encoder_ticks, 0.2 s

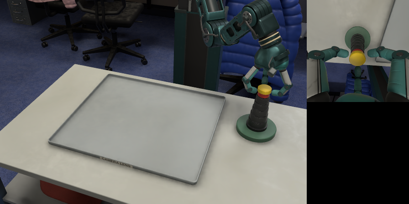R joints -37 37 97 17 -97 161, 465 336 163, 0 0 -100, -43 -90 0, 51, tips 0 -33 138, 30 17 139, -29 17 139. Torso joints 733. Base. Camera 1368 308 755, -75 -28 -60, -34 94 -1
1622,2472,3152,2242,944,3879,51,0,-33,138,30,17,139,-29,17,139,733,0,0,2048

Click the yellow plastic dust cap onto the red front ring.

1649,2502,3178,2243,891,3898,66,0,-44,152,36,21,151,-36,21,151,733,0,0,2048
